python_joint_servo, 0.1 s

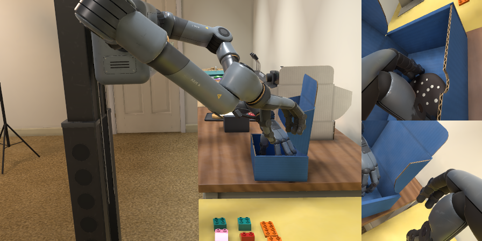R joints 18 99 -56 125 -4 -7 84, 496 -256 961, 23 13 -96, 83 49 26, 49, tips 16 14 123, 26 79 124, 6 80 125, -16 80 121. L joints 70 37 -108 95 32 -21 55, 513 -44 801, 0 1 -100, -52 85 1, 91, tips 16 8 123, 28 -98 126, 6 -102 124, -17 -102 121. Torso joints 707. Base. Camera 297 -1220 1247, -7 97 -25, 100 6 -4
right.servo_j([0.317, 1.734, -0.975, 2.187, -0.066, -0.128, 1.460])
right.gripper.move(0.049)
right.move_thumb(0.016, 0.014, 0.123)
right.move_index(0.026, 0.079, 0.124)
right.move_middle(0.006, 0.080, 0.125)
right.move_ring(-0.016, 0.080, 0.121)
left.servo_j([1.229, 0.654, -1.885, 1.660, 0.552, -0.370, 0.966])
left.gripper.move(0.091)
left.move_thumb(0.016, 0.008, 0.123)
left.move_index(0.028, -0.098, 0.126)
left.move_middle(0.006, -0.102, 0.124)
left.move_ring(-0.017, -0.102, 0.121)
torso.move(0.707)
base.move(0.000, 0.000, 0.000)

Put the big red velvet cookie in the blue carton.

right.servo_j([0.312, 1.734, -0.971, 2.187, -0.069, -0.127, 1.462])
right.move_middle(0.006, 0.079, 0.124)
right.move_ring(-0.015, 0.080, 0.121)
left.servo_j([1.294, 0.694, -1.890, 1.733, 0.602, -0.391, 0.962])
left.gripper.move(0.092)
left.move_thumb(0.017, 0.009, 0.123)
left.move_index(0.028, -0.101, 0.125)
left.move_ring(-0.018, -0.102, 0.121)
